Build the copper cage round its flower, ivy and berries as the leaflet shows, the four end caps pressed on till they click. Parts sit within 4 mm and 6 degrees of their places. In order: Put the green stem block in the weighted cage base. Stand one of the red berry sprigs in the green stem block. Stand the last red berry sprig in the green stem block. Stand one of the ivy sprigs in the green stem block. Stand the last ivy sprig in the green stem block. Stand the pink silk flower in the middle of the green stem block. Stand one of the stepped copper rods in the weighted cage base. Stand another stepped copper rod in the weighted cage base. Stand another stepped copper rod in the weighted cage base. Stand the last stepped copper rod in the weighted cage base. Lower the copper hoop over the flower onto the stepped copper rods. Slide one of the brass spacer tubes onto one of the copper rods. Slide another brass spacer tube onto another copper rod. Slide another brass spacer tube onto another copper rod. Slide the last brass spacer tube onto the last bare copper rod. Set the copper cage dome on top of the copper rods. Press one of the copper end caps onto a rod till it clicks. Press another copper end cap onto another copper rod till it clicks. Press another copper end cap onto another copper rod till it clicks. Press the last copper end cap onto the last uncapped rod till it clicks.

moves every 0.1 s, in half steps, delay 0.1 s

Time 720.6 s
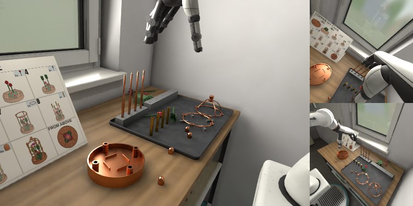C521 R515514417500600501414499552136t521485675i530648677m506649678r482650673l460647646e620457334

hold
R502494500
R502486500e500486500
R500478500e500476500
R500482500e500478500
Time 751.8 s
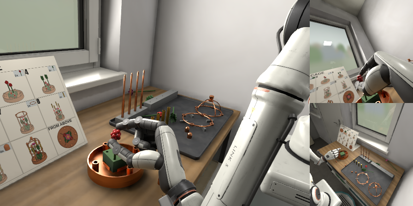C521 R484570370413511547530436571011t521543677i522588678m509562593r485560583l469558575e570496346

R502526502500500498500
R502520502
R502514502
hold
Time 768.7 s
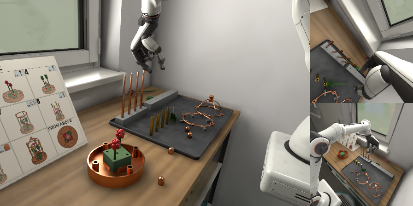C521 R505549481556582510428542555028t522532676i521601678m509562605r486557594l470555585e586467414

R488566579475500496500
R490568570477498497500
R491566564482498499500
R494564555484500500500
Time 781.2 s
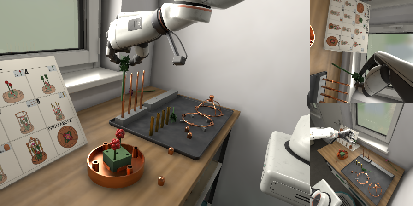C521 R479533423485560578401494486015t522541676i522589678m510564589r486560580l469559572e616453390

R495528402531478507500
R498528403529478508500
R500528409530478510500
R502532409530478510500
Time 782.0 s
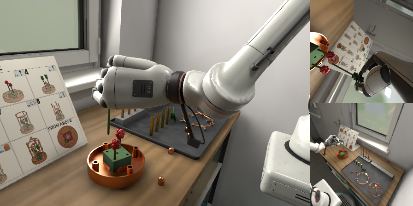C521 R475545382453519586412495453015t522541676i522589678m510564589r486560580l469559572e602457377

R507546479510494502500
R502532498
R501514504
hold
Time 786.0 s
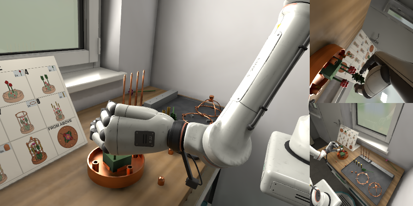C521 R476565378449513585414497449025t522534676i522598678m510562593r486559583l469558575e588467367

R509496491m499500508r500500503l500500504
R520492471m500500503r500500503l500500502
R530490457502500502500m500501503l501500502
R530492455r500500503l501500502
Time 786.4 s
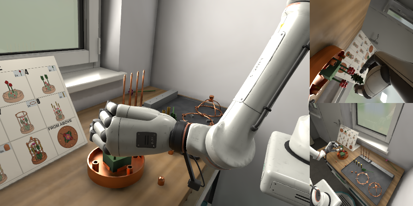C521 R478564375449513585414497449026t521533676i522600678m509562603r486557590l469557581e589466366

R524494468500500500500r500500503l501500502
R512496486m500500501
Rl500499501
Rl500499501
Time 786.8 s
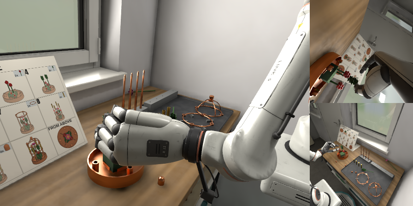C521 R482563367449513585414497449026t521533676i522600678m509562605r486557593l470556584e591466363

hold
B500503500
B500512500
B500524500
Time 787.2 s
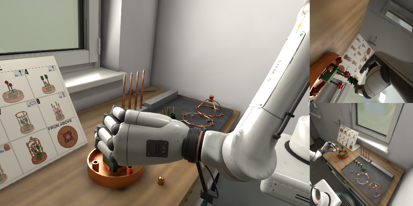C521 R482563367449513585414497449026t521533676i522600678m509562605r486557594l469555584e591466363

B500536500
B500546500
B500554499
B501561499
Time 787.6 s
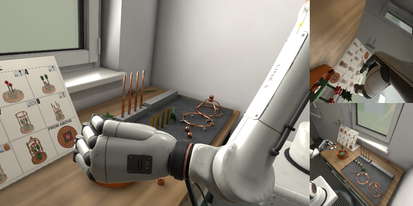C521 R473563353449513585414497449026t521533676i522600678m509562605r486557594l469555584e584466351

B501564500
B500563500
B500561500
B500557500
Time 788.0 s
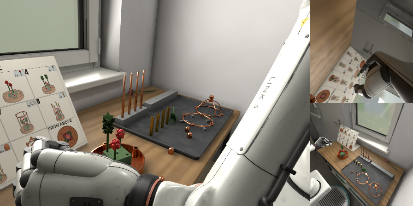C521 R459563329449513585414498449026t521533676i522600678m509562605r486557594l469555584e570466327

B501551499
B501542499
B500531500
B500518500
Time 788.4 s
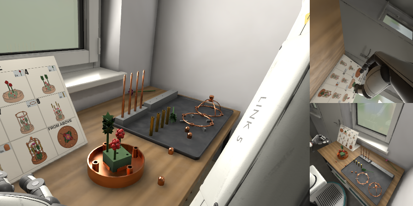C521 R448563312450513585414498449026t521533676i522600678m509562605r486557594l469555584e559466309

hold
hold
hold
hold
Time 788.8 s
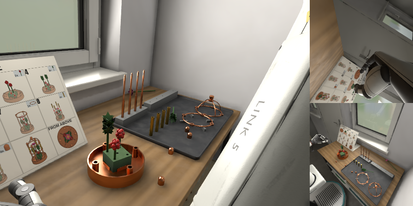C521 R447563310450513585414497449026t521533676i522600678m509562605r486557594l469555584e556466305

R502500516497506505500t500499500
R503498536494514511500
R504498552490522516500
R504500564489526520500
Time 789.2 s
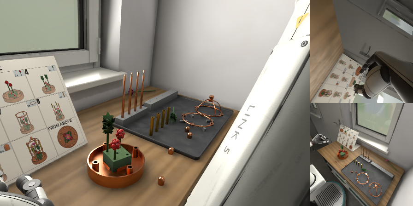C521 R448563315455513588411491456027t521533676i522600678m509562605r486557594l469555584e555467305

R504500570489528522500
R507500572487530522500
R507498574487532522500
R505498572489530522500
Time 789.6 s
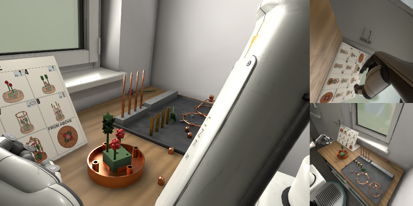C521 R450564330472517595406473477027t521533676i522600678m509562605r486557594l469555584e549470305

R505498574489530522500
R507498574489530522500
R507498572489530524500
R507498572489530524500
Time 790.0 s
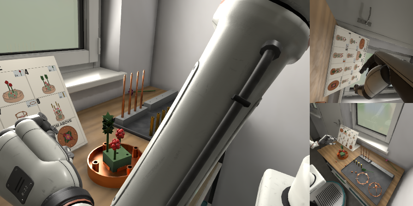C521 R452564346491522597410457501027t521533676i522600678m509562605r486557594l469555584e544474307

R507496574489528524500
R507496574489528522500
R509496573489530524500
R509496571491530524500
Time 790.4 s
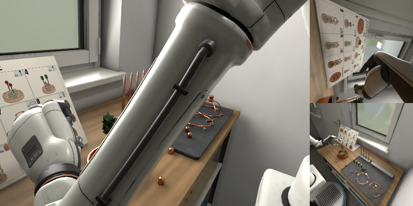C521 R455564362507531595422443524027t521533676i522600678m509562605r486557594l469555584e538476312

R509498571491528524500
R509496573491528524500
R511494575491530524500
R513496573491530524500
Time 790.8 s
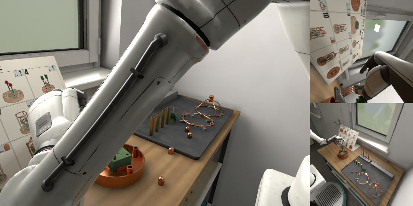C521 R458564377521540589441433544027t521533676i522600678m509562605r486557594l469555584e534479318

R515496573491528524500
R517496570491528524500
R523498569493528523500
R525500571493528523500
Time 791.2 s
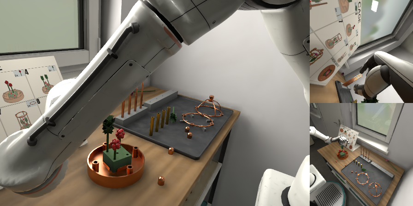C521 R462564392532550580465427559027t521533676i522600678m509562605r486557594l469555584e531481326

R531500570494528525500
R535500570494530525500
R538502567494530525500
R542504564496528525500
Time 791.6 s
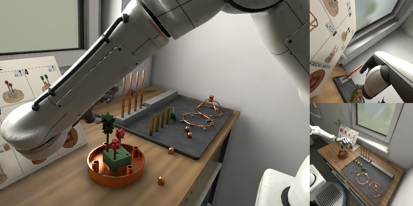C521 R469566407538561570493427568027t521533676i522600678m509562605r486557594l469555584e529482334

R544504564495528523500
R546504564495530523500
R548504564496530525500
R548504562496528525500
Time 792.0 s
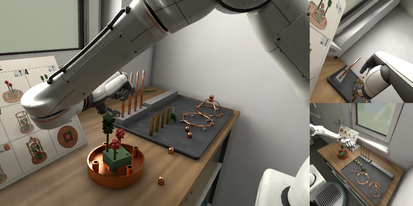C521 R479568420540570559522430568027t521533676i522600678m509562605r486557594l469555584e530482342

R550504563496530525500
R552504561495530523500
R550504561497530523500
R550504563498530525500
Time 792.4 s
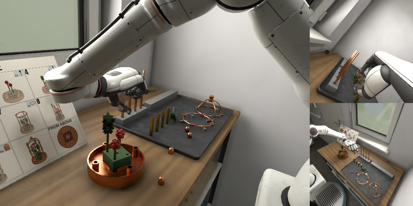C521 R489570433538579548548439562027t521533676i522600678m509562605r486557594l469555584e533481351

R552504561498530525500
R551504559498530525500
R551504559498530525500
R552504561498530525500
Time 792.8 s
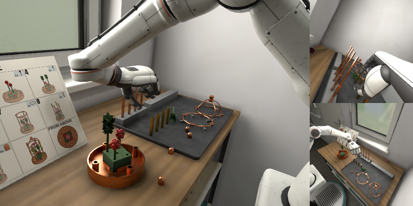C521 R500572445532586539572451549027t521533676i522600678m509562605r486557594l469555584e537480360

R553502559497530523500
R551504557497528523500
R551506557500530524500
R553506557500530524500
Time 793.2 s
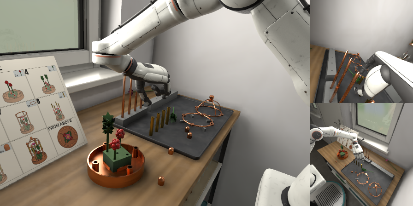C521 R511573457524592531589466532027t521533676i522600678m509562605r486557594l469555584e542480369

R555508556498530525500
R553508555498530525500
R553512555499530522500
R550518553499528522500
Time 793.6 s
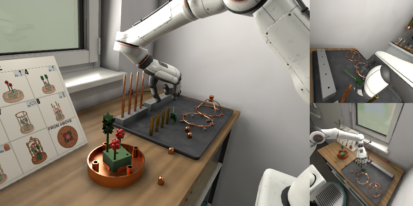C521 R522576469513596526598484509027t521533676i522600678m509562605r486557594l469555584e548481377

R546528548499526522500
R541532542501522520500
R528536526500514512500
R516534512501508506500
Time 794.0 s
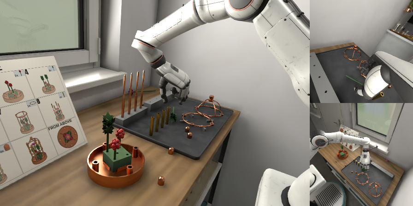C521 R531583479504597524600499491027t521533676i522600678m509562605r486557594l469555584e554484386

R505520503
hold
hold
hold
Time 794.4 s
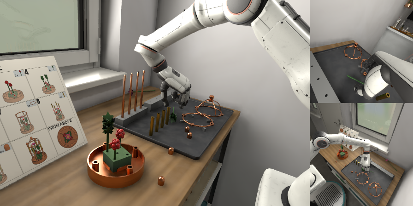C521 R532587480503597524599500489027t521533676i522600678m509562605r486557594l469555584e554486388

hold
hold
R501498496
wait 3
R502504498t500505500i499494499
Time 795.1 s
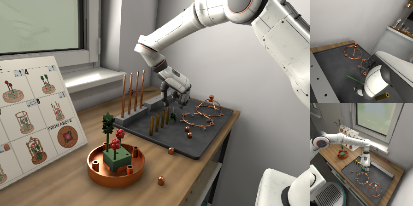C521 R532587480503597525599500489027t521533676i522600678m509562605r486557594l469555584e554485388

R504512497
R504516497
R502516498t500504500i500496500
R502514498
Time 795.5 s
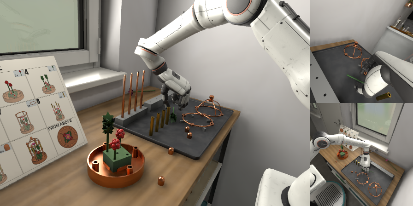C521 R532589480503597525599500489020t521537676i521595678m509562605r486557594l469555584e554486388

R502514498t500503500i500496500
R502514498502500502500t500504500i500496500
R502514498i500496500
Rt500504500i500496500
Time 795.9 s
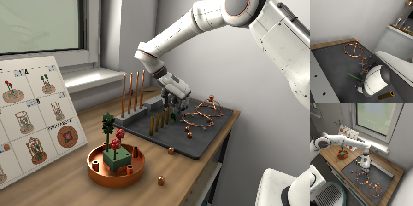C521 R532593480502597525599501489013t522542676i522591678m509562605r486557594l469555584e553487389

R502500500t500504500i500496500
Ri501496500l501500500
Rt500504500i501495500
Rt500504500i501495500
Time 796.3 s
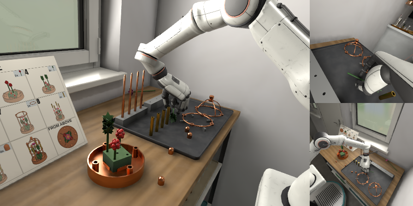C521 R532594480502597525599501489006t522546676i523586678m509562605r486557594l470555585e553487389

Ri500496500
Rt500504500i500496500
Rt500504500i500496500
Rt499504500i500495500
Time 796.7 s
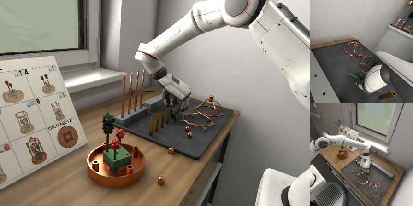C521 R532594480502597525599501489000t522551677i523581678m509562605r486557594l470555584e553487389

Rt499504500i500495500
Rt499504500i500495500
Rt501503499i501496499
Rt501508497i501492496m500500496r500500497l500501497
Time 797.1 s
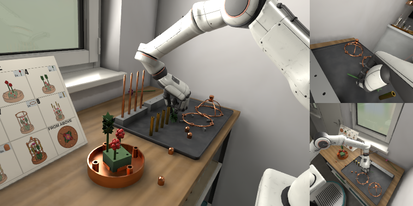C521 R532594480502597525599501489000t521554677i523577679m509562605r486557594l470555584e553487389

Rt502513495i503487494r500500496l501500496
Ri502488495m500500495r500500496l501501496
Rt501513496m500500495r500500496l501501496
R500488498r500500496
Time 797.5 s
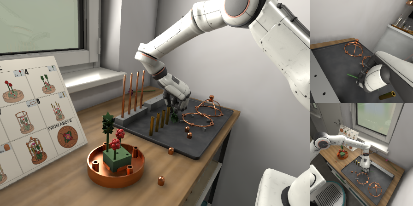C521 R532594480502597525599501489000t522555676i523576678m509562600r486557590l470556580e553487389

R500478498i502488496m500500496r500500496l500501497
R502472498m500500496r500501496l500501497
R502474500
R502482500t502512496i502487495m500500496r499501496l500501497
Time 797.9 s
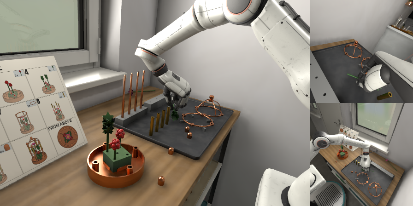C521 R532590480502597526599501489000t521555676i523576678m509562595r486558585l470558576e554486388

Rm500500496r499501496l500501497
hold
Ri502488496m500501497r500502498l500501498
R501498496498500500500
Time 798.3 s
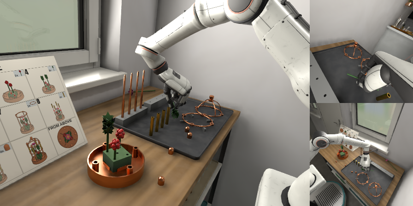C521 R532588480502597525599501489000t521555676i523576678m509562591r486559581l469559573e554485388

R508494483492502503500
R516488469487506508500m500501499r499502499
R519482453481510511500
R519478440474514514500
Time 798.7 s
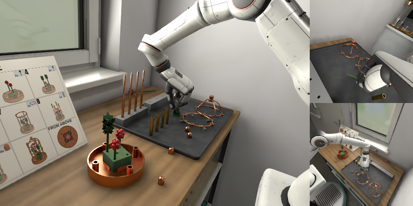C521 R534587475499598519599504486000t521555676i523576678m509564589r486561579l469560572e556483387

R516478435472516516500
R510478432470516519500
R501480429470516519500
R497482430468518519500
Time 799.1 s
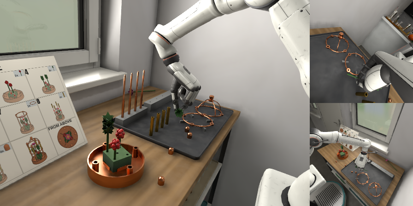C521 R535583460487599501596513473000t521555676i523576678m509564589r485561579l469560572e562477384

R492482430468518519500
R486484433470518519500
R480484434470518519500
R478486435470518519500
